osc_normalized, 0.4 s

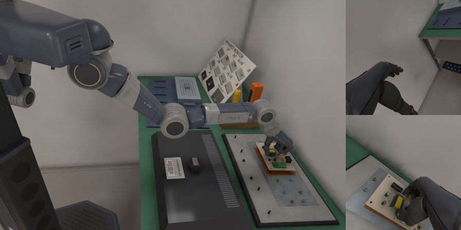R 400 -779 60, 0 0 -100, 45 -89 0, 19, tips 14 24 124, 16 70 125, 6 45 62, -10 43 56, -22 42 51. L 418 252 202, 0 0 -100, -100 0 0, 96, tips 15 12 123, 21 -106 124, 4 -106 125, -13 -107 122, -28 -104 102. Base. Camera -393 -624 689, 77 27 -57, 38 -92 7

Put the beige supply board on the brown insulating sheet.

[-0.002, -0.011, -0.002, 0.000, 0.000, 0.000, 0.92, 0.000, 0.000, 0.000, 0.000, 0.000, 0.000, 0.000, 0.000, 0.000, 0.000, 0.000, 0.000, 0.000, 0.000, 0.000, 0.000, 0.000, 0.000, 0.000, 0.000, 0.000, -1.00, 0.000, 0.000, 0.000, 0.000, 0.000, 0.000, 0.000, 0.000, 0.000, 0.000, 0.000, 0.000, 0.000, 0.000, 0.000, 0.000, 0.000, 0.000]
